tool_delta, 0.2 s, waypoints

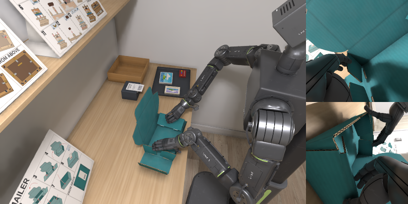R 109 894 802, -62 76 20, -38 -6 -92, 34, tips 14 15 105, 16 67 106, 3 57 105, -11 52 102, -23 55 92. L 78 897 589, -10 99 3, 97 11 -22, 81, tips 12 31 90, 18 -106 94, 4 -109 94, -11 -106 92, -24 -101 75. Base. Camera 1763, 1 69 73, 100 -1 0

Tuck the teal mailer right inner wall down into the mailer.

R503499504501501499485t499506499i502492499m500500500r500500500l500501500 L499498502499500500499t501495506i500507505m500510506r500506504l501503503 B500500500
